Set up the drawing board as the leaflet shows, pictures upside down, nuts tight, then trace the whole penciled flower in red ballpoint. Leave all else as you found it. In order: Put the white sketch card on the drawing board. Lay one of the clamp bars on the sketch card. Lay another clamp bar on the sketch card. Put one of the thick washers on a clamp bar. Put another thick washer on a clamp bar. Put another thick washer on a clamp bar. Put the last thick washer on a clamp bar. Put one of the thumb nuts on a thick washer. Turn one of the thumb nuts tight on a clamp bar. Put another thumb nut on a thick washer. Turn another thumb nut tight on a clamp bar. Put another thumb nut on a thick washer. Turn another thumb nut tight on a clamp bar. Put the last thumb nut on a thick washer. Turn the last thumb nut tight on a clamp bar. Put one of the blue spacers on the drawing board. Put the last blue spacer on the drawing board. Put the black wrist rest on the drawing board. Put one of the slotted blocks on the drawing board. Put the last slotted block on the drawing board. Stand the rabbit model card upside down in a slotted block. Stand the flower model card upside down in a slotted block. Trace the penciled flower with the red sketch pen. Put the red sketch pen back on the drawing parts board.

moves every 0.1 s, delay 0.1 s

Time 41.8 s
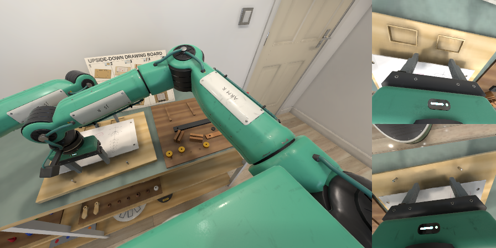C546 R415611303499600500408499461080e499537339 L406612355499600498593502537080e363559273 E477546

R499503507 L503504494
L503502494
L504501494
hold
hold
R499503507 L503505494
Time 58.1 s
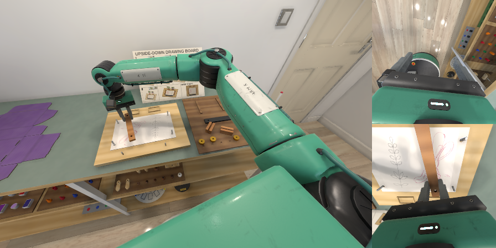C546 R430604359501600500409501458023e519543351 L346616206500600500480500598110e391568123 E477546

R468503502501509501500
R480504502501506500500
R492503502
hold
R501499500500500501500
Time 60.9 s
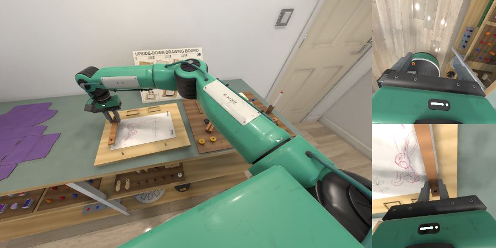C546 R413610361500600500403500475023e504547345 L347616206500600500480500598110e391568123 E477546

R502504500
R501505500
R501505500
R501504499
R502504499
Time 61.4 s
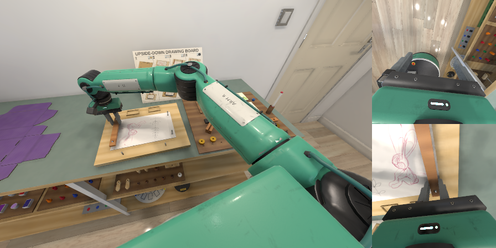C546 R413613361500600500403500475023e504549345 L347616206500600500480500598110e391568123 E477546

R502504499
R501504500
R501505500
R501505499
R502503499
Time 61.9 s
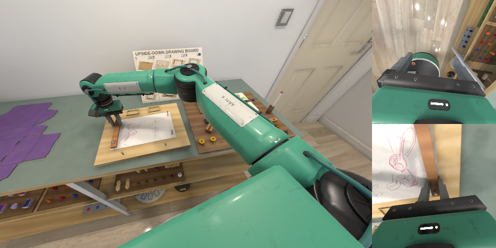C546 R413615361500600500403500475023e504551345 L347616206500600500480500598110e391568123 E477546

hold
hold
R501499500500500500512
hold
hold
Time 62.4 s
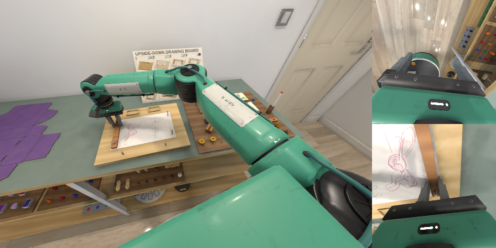C546 R413616361500600500403500475033e504551345 L347616206500600500480500598110e391568123 E477546

hold
R501498499
R501489499
R504480499500499500505
R517474501500496500500e515482506
R533473502500493500500
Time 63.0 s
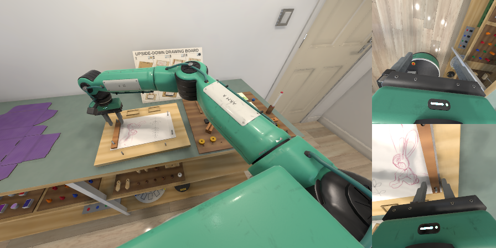C546 R414611360500600500403500474040e504549345 L347616206501600500480500598110e391568123 E477546

R547481503500490500500
R555492503500488500500
R557498503500487500500
R557500502499487500500
R558501502499486499500
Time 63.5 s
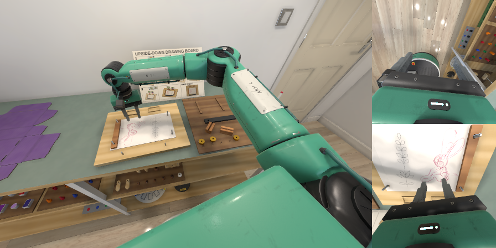C546 R436605362500600501409500458040e528542354 L346616206500600500480500598110e391568123 E477546

R558501503500486499500
R558500503500487500500
R558500502499487500500
R558500503499487499500e554501498
R558501503500487499500e553501495
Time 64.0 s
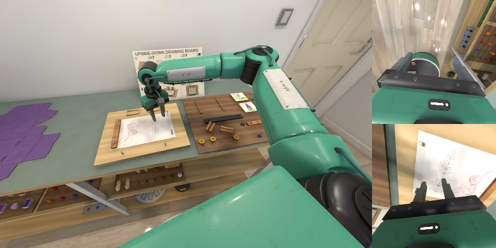C546 R469606363500600501424500435040e558542358 L346616206501600500480500598110e391568123 E477546

R558501503500487500500e555501491
R558501502499487500500
R557500503499487499500
R557500503500486499500
R557501503500487500500
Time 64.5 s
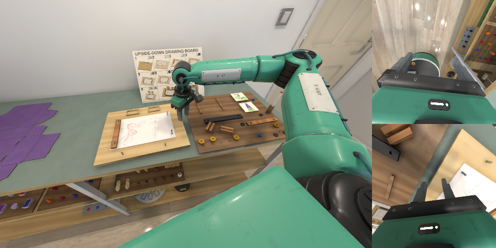C546 R496606365500600500440500420040e587543353 L346615206501600500480500598110e390568123 E477546

R557501503500487500500
R557500502500487500500e547506473
R557500502500487499500e547507470
R557500503500487499500e544509468
R557501503499487499500e542511466
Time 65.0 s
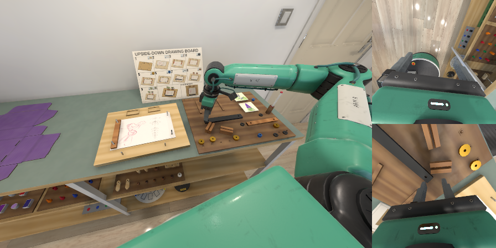C546 R529607367500600501463501407040e614548339 L346616206500600500480500598110e390568124 E477546

R557501502499487500500e537511465
R557501502500487500500
R557500503500487500500
R556500503500487499500
R556501503500487499500
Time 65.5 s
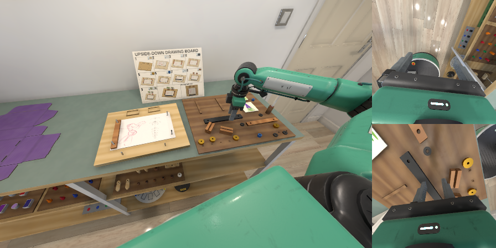C546 R556608368500600501484500401040e635554319 L346616206500600500480500598110e390568124 E477546

R556501502500487499500
R555500502500487500500
R554501502500488500500
R550502502500489500500
R545504502500490499500e508509477
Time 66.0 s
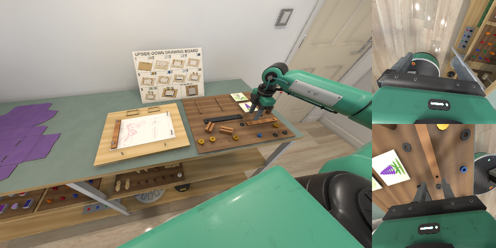C546 R585609370500600501508501400040e646560300 L346616206500600500480500598110e390568124 E477546

R533506501500492499500e505508484
R521507501500495500500e504506489
R510505500
hold
hold
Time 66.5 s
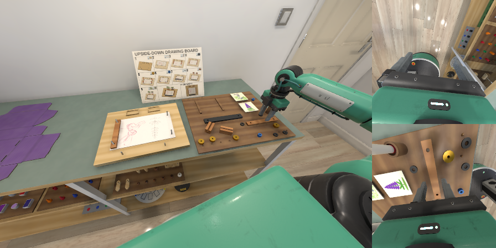C546 R600612371500600500520500402040e649563292 L346615206500600500480500598110e390568124 E477546

hold
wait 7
R499499499
hold
hold
hold
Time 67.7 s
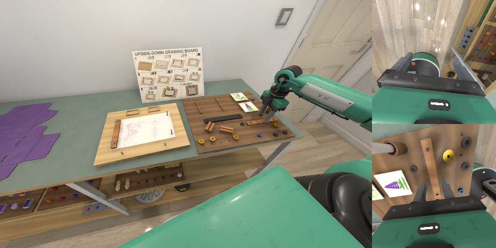C546 R600612371500600500520500402040e649563292 L346615206500600500480500598110e390568124 E477546

R499506499500499500500
R499512499
R499516499500499500500
R500516499
R500513499
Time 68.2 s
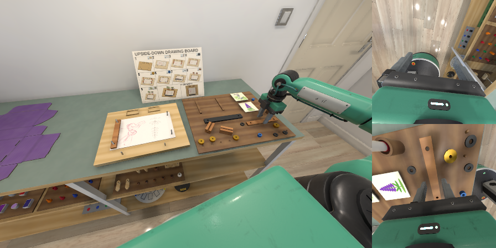C546 R600617370500600500521500402040e649563292 L346615206500600500480500598110e390568124 E477546

R500508499
R500503499
hold
hold
R500499500501500500460
hold
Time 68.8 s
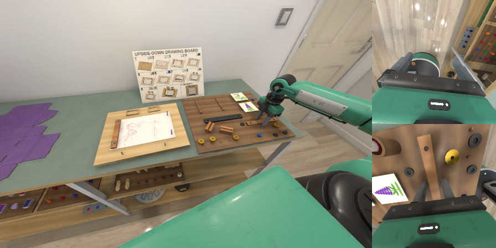C546 R600620370500600500521500402040e649563292 L346615206500600500480500598110e390568124 E477546

hold
R500499499
R500494499
R500485499
R495474499500502500500
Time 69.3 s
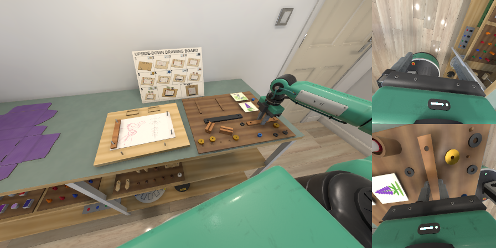C546 R600620370500600501521501402023e649563292 L346615206500600500480500598110e390568124 E477546

R487464499499505500500
R473465498499509500500
R458476498500514500500
R449488498500518499500
R446495498500519500500
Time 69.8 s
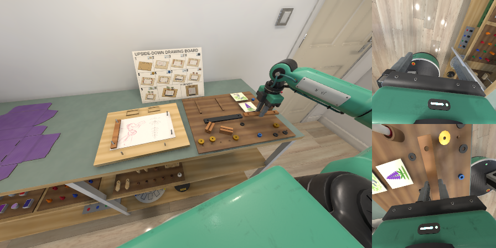C546 R589605370500600501508501400023e646561299 L346615206500600500480500598110e390568124 E477546

R445499497500520500500
R445500497500520500500e478485535
R445499497500520501500
R446498497501520501500
R446500497500520500500
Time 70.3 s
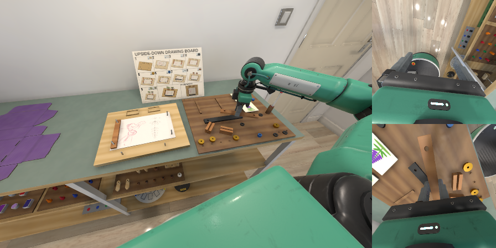C546 R560604369501600500472500404023e636554318 L346616206500600500480500598110e390568124 E477546

R445500498500520500500
R445499498500520501500e463486535
R445499497501520501500
R446498497501519501500
R446500497500519500500
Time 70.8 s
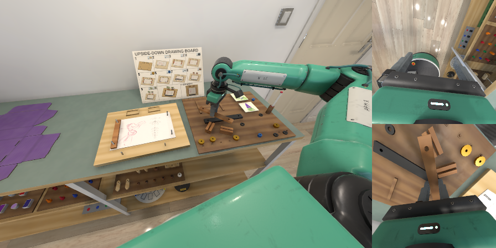C546 R530604368500600500439500421023e617547337 L346615206500600500480500598110e390568124 E477546

R446500498500520500500
R445499497501520500500e451490525
R446499497501520501500e451490521
R447499497501519501500e451492518
R451500497500518501500e451496515
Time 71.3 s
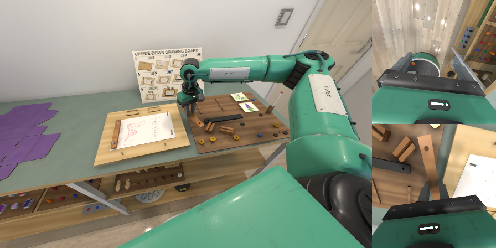C546 R501604367501600500415501448023e591543351 L346616206500600500480500598110e390568123 E477546

R454501498500517501500e454497512
R463502499500514501500e462498508
R474504499501510500500
R486504499501506500500
R495501499
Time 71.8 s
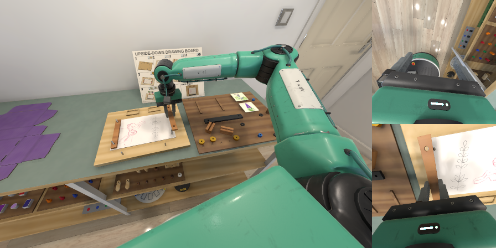C546 R480605366500600500404500472023e570541356 L346616206500600500480500598110e391568123 E477546

hold
hold
hold
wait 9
R502500500
hold
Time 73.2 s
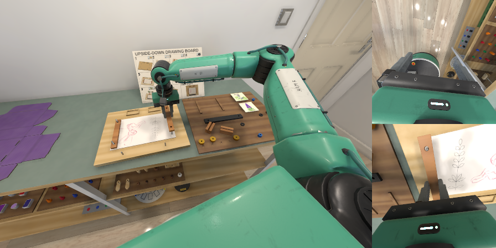C546 R477606366500600501403501475023e569541357 L346616206500600500480500598110e391568123 E477546

hold
hold
R502500499
R502502500
R502504500
R501505500
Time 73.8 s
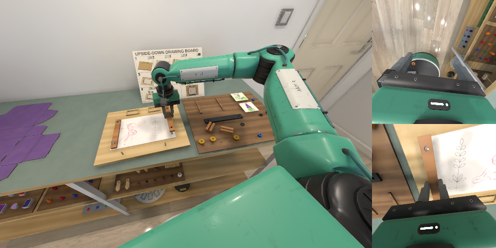C546 R478606366500600501403501475023e569541357 L346616206500600500480500598110e391568123 E477546

R501505500
R501505499
R501505499
R501505499500500501500
R501505500
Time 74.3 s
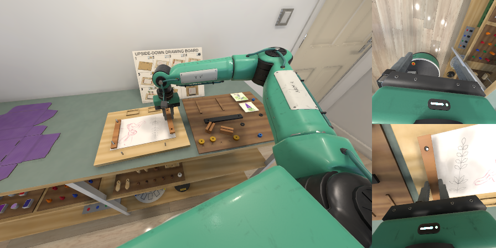C546 R478610366500600501403500475023e569543357 L346616206500600500480500598110e391568123 E477546

R502504500
R501504500
R501505499
R501505499
R501505499
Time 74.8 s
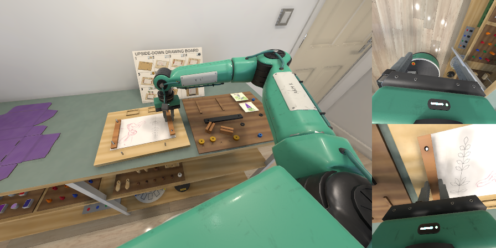C546 R478613366500600500403500475023e569544357 L346616206500600500480500598110e391568123 E477546

R501505500
R501505500
R501504499
R501504499
R501503500
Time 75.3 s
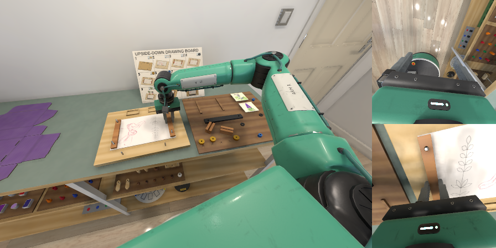C546 R478616366500600500403500475023e569546358 L346616206500600500480500598110e391568123 E477546

hold
hold
R501501500500500500512
hold
hold
hold
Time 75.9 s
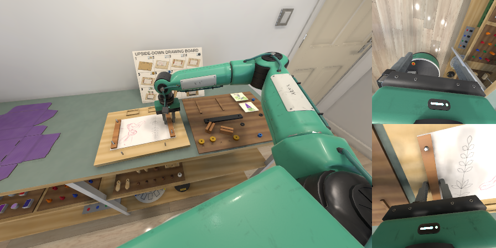C546 R478616367500600500403500475033e569546358 L346616206500600500480500598110e390568124 E477546

R502493499
R502483499
R510476500500500500503
R527474500
R544480500
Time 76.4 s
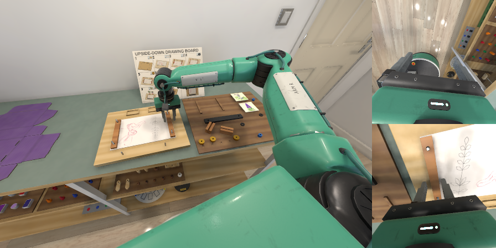C546 R479611367500600500403500475038e571544357 L346616206501600500480500598110e391568123 E477546

R554489499e550496486
R558498499e554500482
R559502500
R559503500
R559502500
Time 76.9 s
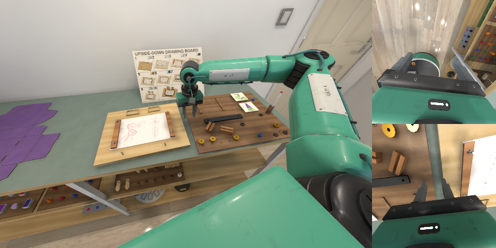C546 R506606366499600500403500475038e597543349 L346615206501600500480500598110e390568123 E477546

R560502499
R560502499
R559502499e544510464
R558502500e541509462
R558502499
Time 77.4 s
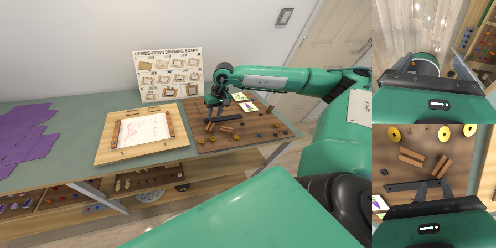C546 R537608366499600500403500475038e623549332 L346615206500600500480500598110e390568124 E477546

R558503499
R555503499
R550505499
R541507500
R529509500
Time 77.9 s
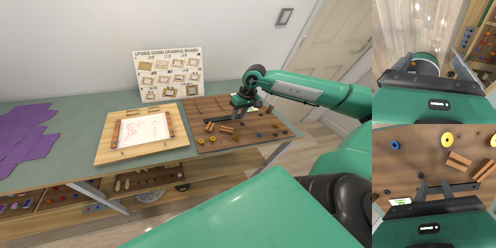C546 R566610366499600500403499475038e640557311 L346615206500600500480500598110e390568124 E477546

R516507499
R506504499
hold
hold
hold
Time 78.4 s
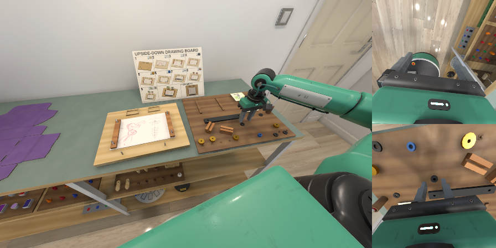C546 R574613366500600500403500475038e644559305 L346615206500600500480500598110e390568124 E477546

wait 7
R500499499
R499499499
hold
hold
hold
R500508500
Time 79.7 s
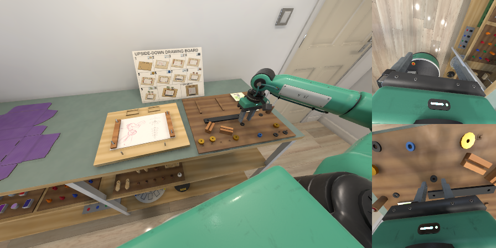C546 R574613366500600500403500475038e643559305 L346615206500600500480500598110e390568124 E477546

R500517500
R500518499
R500513499
R500506499
hold
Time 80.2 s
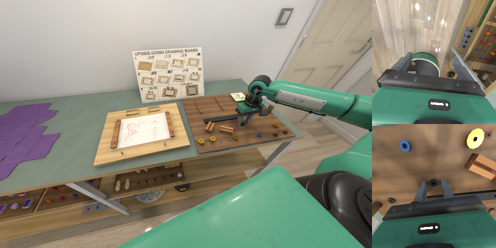C546 R574620366500600500403500475038e643560306 L346615206500600500480500598110e390568124 E477546

R500499499
R500499499500500501462
hold
hold
hold
R501494499
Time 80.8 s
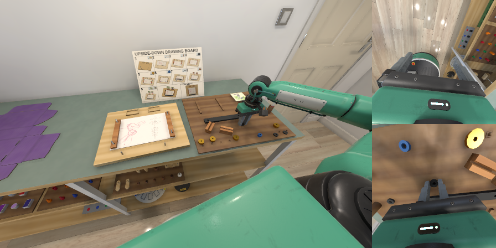C546 R574620366499600500403499475022e643560306 L346615206500600500480500598110e390568124 E477546

R501484499
R495473500
R485464499
R471465499
R456476499e479484533
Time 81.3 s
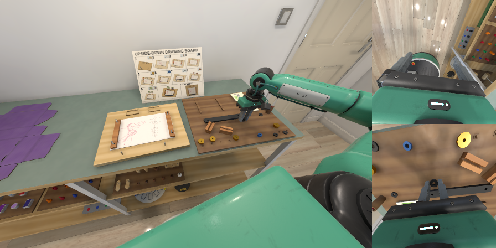C546 R571610367499600500403499475021e642558307 L346615206500600500480500598110e390568124 E477546

R447488499e473480539
R444496499e469481540
R444499499500500500500e465484540
R444500498e462487539
R444499499e460486536
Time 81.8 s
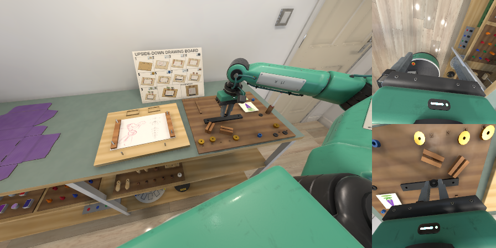C546 R547604366500600500403500475021e628550327 L346616206500600500480500598110e390568124 E477546

R444500498
R444499498
R444499499
R444499499
R444500499e449490523
